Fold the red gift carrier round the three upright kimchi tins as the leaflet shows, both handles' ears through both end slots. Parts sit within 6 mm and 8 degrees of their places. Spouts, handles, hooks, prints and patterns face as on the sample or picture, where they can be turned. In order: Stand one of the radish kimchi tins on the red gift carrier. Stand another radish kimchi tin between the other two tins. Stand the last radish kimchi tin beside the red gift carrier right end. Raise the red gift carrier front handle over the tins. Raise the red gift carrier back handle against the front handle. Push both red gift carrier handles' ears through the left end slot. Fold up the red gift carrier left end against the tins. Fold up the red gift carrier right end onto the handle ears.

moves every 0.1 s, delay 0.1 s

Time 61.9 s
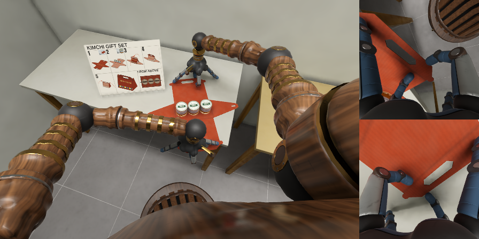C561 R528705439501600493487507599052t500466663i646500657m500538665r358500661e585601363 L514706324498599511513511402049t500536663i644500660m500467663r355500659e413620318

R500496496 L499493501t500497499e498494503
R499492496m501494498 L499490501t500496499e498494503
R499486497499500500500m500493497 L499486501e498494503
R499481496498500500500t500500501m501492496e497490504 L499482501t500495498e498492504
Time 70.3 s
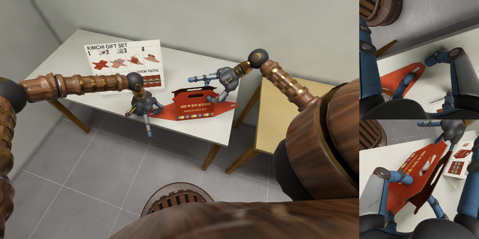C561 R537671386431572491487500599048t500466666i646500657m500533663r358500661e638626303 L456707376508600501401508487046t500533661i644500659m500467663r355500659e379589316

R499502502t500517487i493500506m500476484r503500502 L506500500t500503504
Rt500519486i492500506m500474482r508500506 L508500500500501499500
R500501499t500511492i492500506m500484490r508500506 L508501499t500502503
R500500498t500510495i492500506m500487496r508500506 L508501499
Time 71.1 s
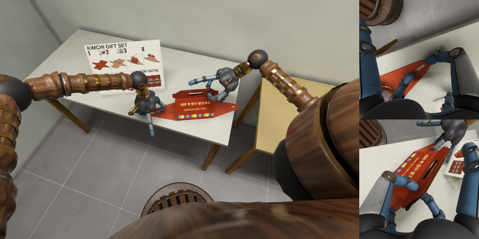C561 R537673387431572491487500599005t500484657i629500669m500509653r371500670e638627303 L460706376507600501401507488049t500535664i644500659m500467663r355500659e382589318

R499501498t500504500i492500505m500500504r508500505 L502499498t500500501
R499501497t500505498i491500504m500498501r509500504 L502495498t500499501
R498502497t500506496i491500504m500494496r507500504 L502491498500499497500t500498500
Rt500507495m500490492r506500502 L501484499501499494500e488494494
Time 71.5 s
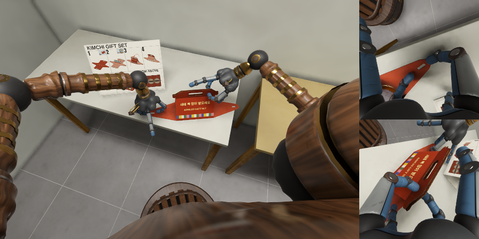C561 R537673386431572492487500599003t500487658i620500675m500509656r380500675e638627302 L461704376508600501401508488050t500537666i644500659m500467663r355500659e381589317

R498502498t500508495m500488491 L501478499501500491500t500496498
R499502498t500507495m500487491r502500501 L503472499502500487500
Rt500510495m500485490 L504469500502500483500t500495497
R498502497 L506468499502500481500
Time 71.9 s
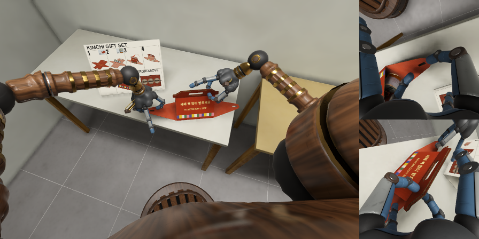C561 R537673386431572492488500599000t500488657i615500677m500508655r385500677e638627302 L461696376519598503403520488051t500537666i644500659m500467663r355500659e374586313

R497503497t500511494m500484489 L509469500502500480500t500495498e477514475
R497504497t500511493m500483488 L512471500502500480500t500495499
R497505498 L514472501502500480500t500495500
L516474501503500480500t500496501
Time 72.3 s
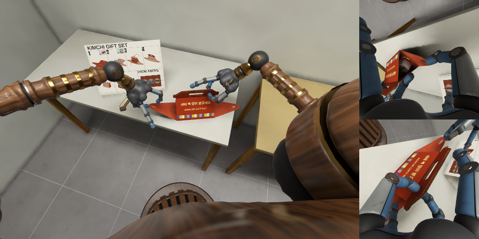C561 R538673386431572492488499599000t500489658i615500677m500508656r384500677e638628302 L466681377548588506413548489048t500534664i644500659m500467663r355500659e363591302

R496506498 L518476501503500480500
L519479502502500479500t500500503e499536480
R496506497t500513491m500481485 L520482502502500479500t500502503e504538482
L520487503502500482500t500504503
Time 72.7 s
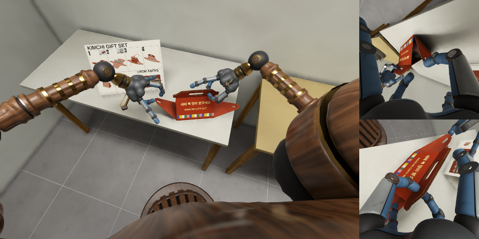C561 R538673387431572492488499599000t500489658i615500677m501508656r384500677e638628302 L473670378570571508430570491041t500528662i644500659m500467663r355500659e359603293

L521491504502500485500t500506503
L523495508501500491500t500508504
L526498510t500508504e517509514
L526499510501499498500e515501517
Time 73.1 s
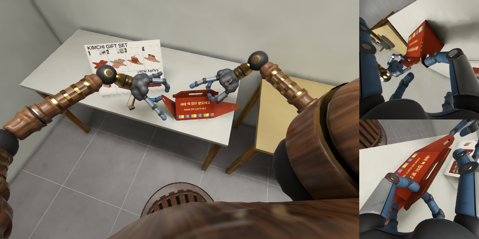C561 R538673386431572492488499599000t500489658i615500677m501508656r384500677e638628302 L483666381581558509442581493047t500534665i644500659m500467663r355500659e364614290

L523501508501499499500
L518500504t500501500
L513499501
L509499500t500500499
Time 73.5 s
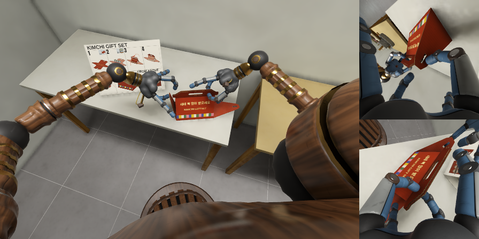C561 R537673386431572492488499599000t500489658i615500677m501508656r384500677e638628302 L492666384581558510443582493049t500536666i644500659m500467663r355500659e369614297

L507499500t500499499
L504499500
L503498500t500498501
hold
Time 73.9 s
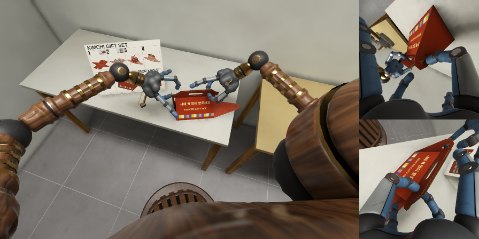C561 R538673386431572492488499599000t500489658i615500677m501508656r384500677e638628302 L495666384581558510443582492050t500537665i644500659m500467663r355500659e371614298

Lt500497500
Rt500511492m499484487 Lt500496500
Rt500505497m500493495 L499501500500502499500t500495499
Rt500499500m500499500 L495502501500504499500t500495499
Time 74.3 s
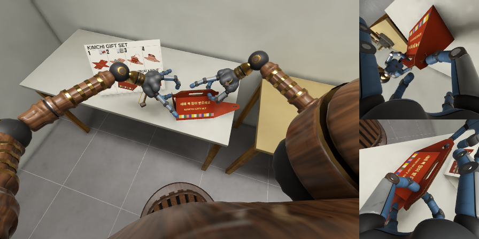C561 R538673386431572492488499599000t500489658i615500677m501508656r384500677e638628302 L495666385581558510442581493050t500536666i644500659m500467663r355500659e371614298

Rm500501500 L495501501500504499500t500495499
Rt500498501m499502501 Lt500499499
Rt500497500m499503500 Lt500501498
R499501498t500495501i504500498m499506501r496500498 Lt500503498
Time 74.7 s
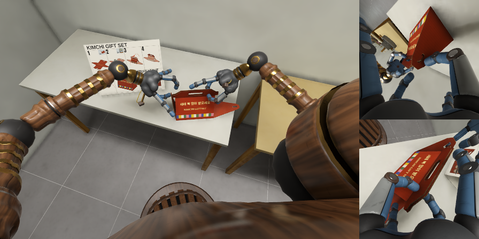C561 R537674386431572491487500599004t500487659i615500677m502510657r384500677e638628301 L493666385582557506443582495045t500531664i644500659m500467663r355500659e372615298

Rt500488503i517500491m499514504r483500491 Lt500502499
Rt500486504i521500489m498516506r479500488
Rt500487504i517500490m498517507r480500487
Rt500491503i515500490m498513506r487500490
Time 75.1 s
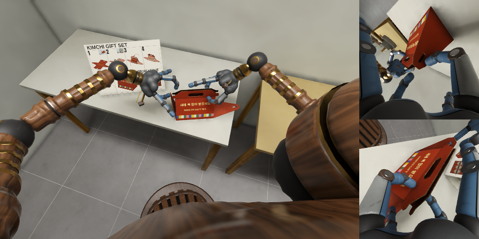C561 R537675386431572491487500599031t500473662i632500668m500524661r368500669e638628301 L493666385582557506443582495047t500534663i644500659m500467663r355500659e372615298

R501496497500502500500t500499500i511500491m500502501r489500491
R503493494500505500500t500506498i505500496m501491496r496500497 L499499498
R503494494t500512495i496500503m501484492r505500504
Rt500511495i492500506m500484492
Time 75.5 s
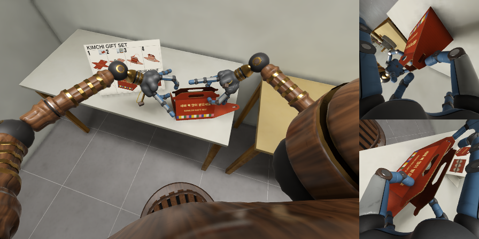C561 R538673384431572494492500600036t500472662i643500660m500527662r357500660e639628298 L493666384582557506443582495047t500534663i644500659m500467663r355500659e372615298

Rt500506497i492500506m499493497r508500506
Rt500501500i492500506m499499501r508500506
Rt500500502i492500505m500503504r508500505
Rt500499502i492500505m500504504r508500505
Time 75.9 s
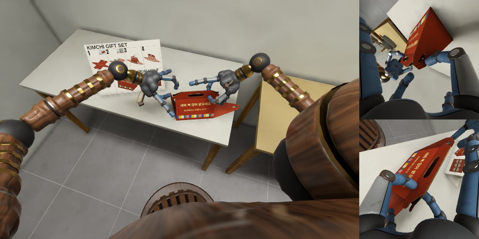C561 R538673384431572494492500600019t500479659i634500667m500517658r365500667e639629298 L493666385582557506443582495047t500534663i644500659m500467663r355500659e372615298

Ri493500504r506500504
Rt500500501i497500502m500500501r503500501
R499500498t500503499i501500500m500496498r500500499
R499501498t500506497i499500500m500491495r501500500
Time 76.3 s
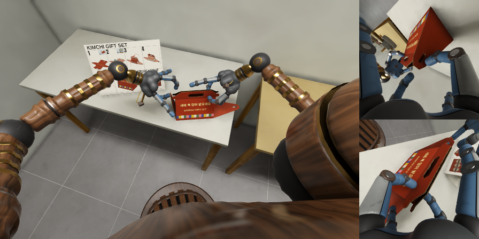C561 R538673384431572494492500600022t500478661i626500672m500519661r374500672e639629298 L493666385582557506443582495047t500534663i644500659m500467663r355500659e372615298

R499501498500501500500t500507496i495500502m500490494r504500503
R499501499t500506496i494500503m500490494r506500503
Rt500505497i493500504r508500504
R499500499t500505498i494500503m500493496r506500503
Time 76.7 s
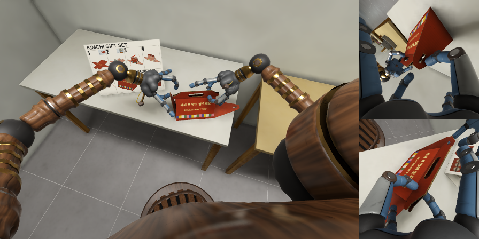C561 R538674384431572495493500600012t500483659i623500673m500514658r376500673e639629297 L493666385582557506443582495047t500534663i644500659m500467663r355500659e372615298

Rt500506498i495500503m501491495r504500502
R500500499t500506497i496500502r504500502
Rt500503499i497500501m501495497
R499500499t500504499m500494497
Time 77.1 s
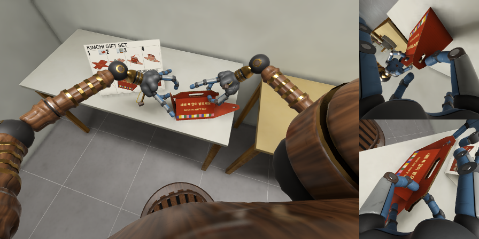C561 R538674384431572495493500600005t500486659i617500677m500511658r383500676e639629297 L493666385582557506443582495047t500534663i644500659m500467663r355500659e372615298

hold
R499500498t500505498m500494497
Rm500493497
R499500499t500505497
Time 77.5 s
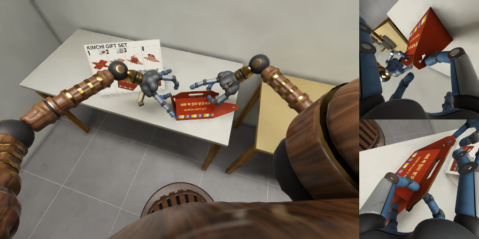C561 R538675384431572495493500600002t500488659i615500677m500510658r384500677e638629297 L493666385582557506443582495047t500534663i644500659m500467663r355500659e372615298

hold
Rt500505497m500494496
hold
hold
Rm500494496
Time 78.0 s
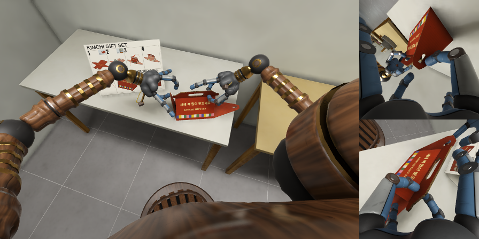C561 R538675384431572495493500600000t500489659i615500677m500508658r384500677e638630297 L493666385582557506443582495047t500534663i644500659m500467663r355500659e372615298

Rt500505497
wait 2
Rm500493496 L503499499
Rt500505497 L506498499500501500500
L507498499e506496508
L506498500
L503498499
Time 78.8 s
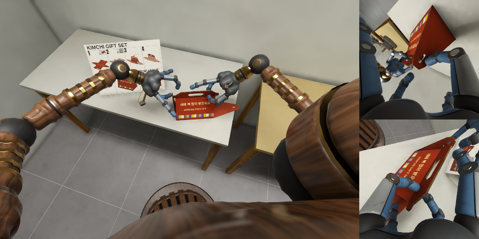C561 R538675384431572495493500600000t500489660i615500677m500508659r384500677e638629297 L495666385582557505443582495047t500534663i644500659m500467663r355500659e373614299

hold
Rt500508495i501500500m499490493
Rt500510493m499487490 L500499499
Rt500509494i500500501m499488492
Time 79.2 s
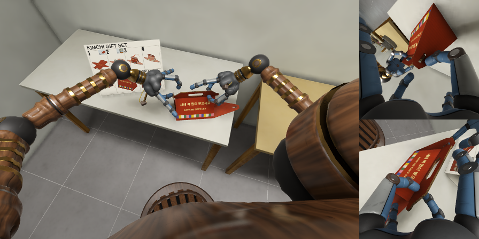C561 R538675384431572495493500600000t500489660i615500677m500508659r384500677e638630297 L496666385582557505443582495047t500534663i644500659m500467663r355500659e373614300

Rt500510492i499500500m499486489 L502499499
Rt500512490m499483486 L504499499
Rt500513488m499481483 L506499499
Rt500515487i501500500m499479481 L507498499
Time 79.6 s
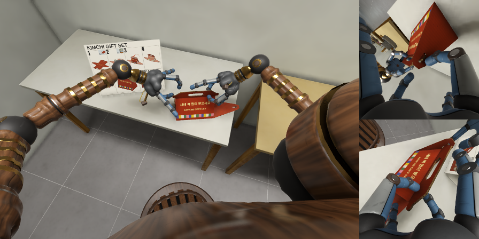C561 R538675384431572495493500600000t500490660i615500677m500508659r384500677e638630297 L497666385582557505443582495047t500534663i644500659m500467663r355500659e374614301

L505498499
Rt500516487m499478481 L504499498
R498500498 L503499498
Lt500498500
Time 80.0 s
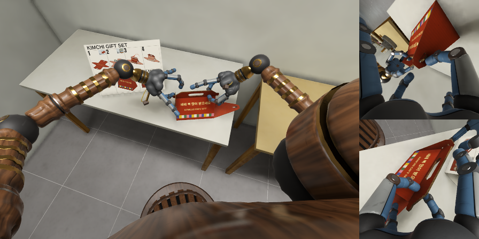C561 R538675384431572495493500600000t500490660i616500677m500508659r384500677e639629297 L499665385581558505442582495048t500535663i644500659m500467663r355500659e375614301

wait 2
Rt500508494m500488491 L499499498
Rt500500499m500499500 L497499498t500498500
Rt500499500m500501500 Lt500498500
R498500499500499499500t500498500m500502500 L498499499
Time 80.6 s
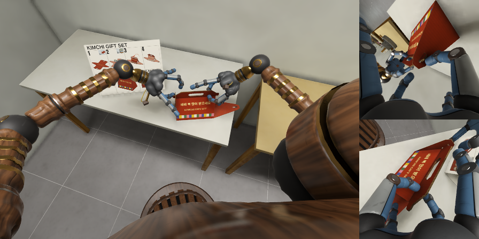C561 R538675384431572495493500600000t500490660i616500677m500508659r384500677e638629297 L498665385582558505443582495047t500534663i644500659m500467663r355500659e375614301

R503498499501498499500t500498500m500502500
R510496500502496499500t500497500m500503500
R520492501504492497500t500490501i513500493m500511502r487500494e508485507 Lt500501500
R528488501506488496500t500485501i519500490m500516502r480500489e511479510
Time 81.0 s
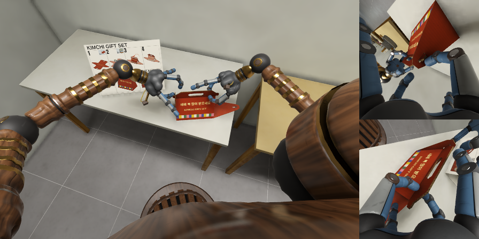C561 R540674384432573494489499599004t500487661i616500677m500511660r385500677e639628297 L498665385582557505443582495046t500533663i644500659m500467663r355500659e375614301

R533486501507486495500t500482502i520500488m500520503r477500486e512477509
R536487501507485495500i516500489m500515502e511477509
R536489502507484494500t500493501i511500491r488500491
R533493502507484494500i512500490r492500494
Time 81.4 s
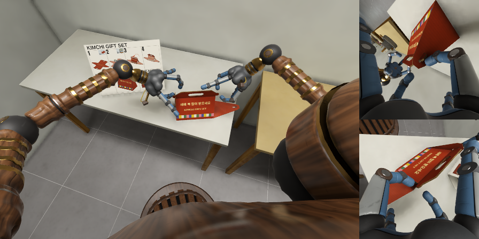C561 R554670385439578488469490595041t500469663i635500667m500529662r362500665e645619300 L498665385582557505443582495047t500533663i644500659m500467663r355500659e374614301

R529500501508484495500i509500492m500502500
R526505501508484495500i505500496r498500498
R525509501507484494500i502500498r498500498e503487508
R524510501507485493500e504487507
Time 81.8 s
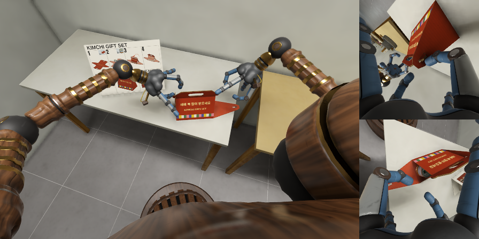C561 R568670386448584484446482583047t500467663i645500658m500533663r356500660e647613301 L498665385582557505443582495047t500533663i644500659m500467663r355500659e374614301

R524510500508485494500e503490505
R524510500508484494500
R522511500508484494500
R519513500508485494500
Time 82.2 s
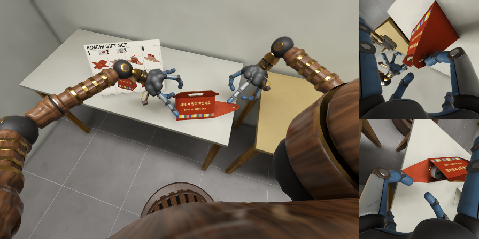C561 R580675387459590483427479565048t500466663i646500658m500534663r357500660e649608302 L498665385582557505443582495047t500533663i644500659m500467663r355500659e374614301

R514516500507485494500
R509518499507485494500
R504521499508485494500
R501522499508484494500e498501503
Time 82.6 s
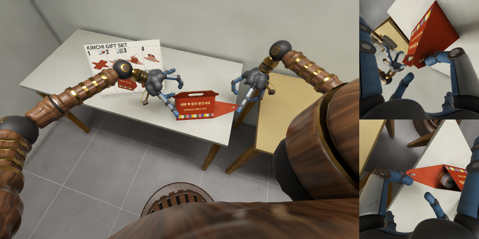C561 R587682387471594485412479543048t500466663i646500657m500534663r357500660e649608302 L498665385582557505443582495047t500533663i644500659m500467663r355500659e374614301

R500523498508484494500e498500504
R500523498508485494500
R500523498508485494500
R500522498508485495500
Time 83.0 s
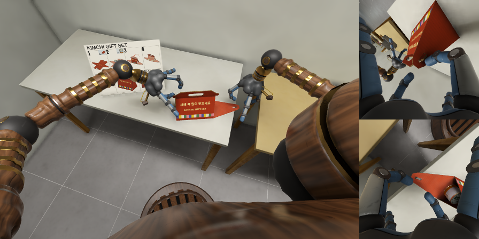C561 R588693387482598491403484519048t500466663i646500657m500534663r357500660e649608302 L498666385582557505443582495047t500533663i644500659m500467663r355500659e374614301

R500521498507486495500
R501519499506489496500
R500515499504493497500
R500511498503496498500
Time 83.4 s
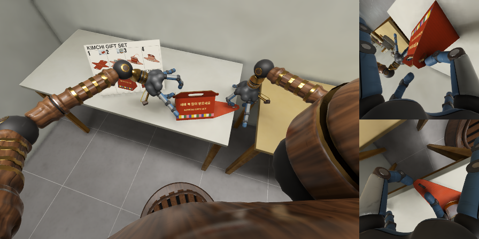C561 R588703388490599498401489497048t500466663i646500657m500534663r357500660e648610301 L498666385582557505443582495047t500533663i644500659m500467663r355500659e374614301

R499507499
R499504499
hold
hold
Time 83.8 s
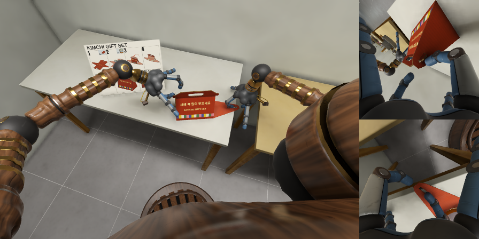C561 R588707388491600500401491493047t500466663i646500657m500533662r357500660e648612301 L498666385582557505443582495047t500533663i644500659m500467663r355500659e374614301

R494496498500500500500 L500499498
R489494498m499501501 L500499497
R489496498
R491499498
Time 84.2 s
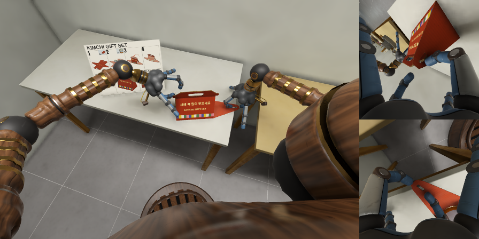C561 R586706387491600500401491493048t500466663i646500657m500534663r357500660e648612302 L498666385582557505443582495047t500534663i644500659m500467663r355500659e374615301

R493500498
R494500499 L500499498
R494500499
R494500498e498499506
